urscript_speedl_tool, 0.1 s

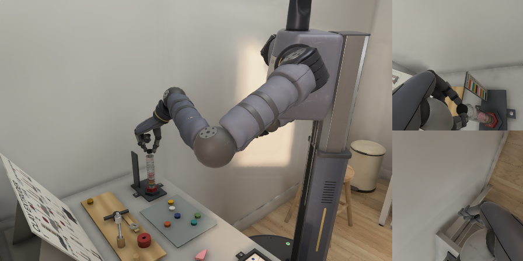R 124 543 1223, -97 -11 -22, -17 95 26, 96, tips 15 -12 123, 21 106 124, 4 106 125, -13 107 122, -28 104 102. L -163 451 931, 0 100 0, 97 0 -26, 7, tips 15 -32 124, 15 -62 125, 6 -45 64, -10 -41 58, -22 -41 52. Base. Camera 638, 0 38 93, 100 0 0

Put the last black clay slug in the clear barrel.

speedl(in_tool([0.000, 0.000, 0.000, 0.00, 0.00, 0.00]), a=5) # right
rq_move(0) # right
set_thumb([0.000, 0.000, 0.000]) # right
set_index([0.000, 0.000, 0.000]) # right
set_middle([0.000, 0.000, 0.000]) # right
set_ring([0.000, 0.000, 0.000]) # right
set_little([0.000, 0.000, 0.000]) # right
speedl(in_tool([-0.005, -0.007, 0.044, 0.00, 0.00, 0.00]), a=5) # left
rq_move(255) # left
set_thumb([0.000, 0.000, 0.000]) # left
set_index([0.000, 0.000, 0.000]) # left
set_middle([0.000, 0.000, 0.000]) # left
set_ring([0.000, 0.000, 0.000]) # left
set_little([0.000, 0.000, 0.000]) # left
set_base([0.000, 0.000, 0.00])
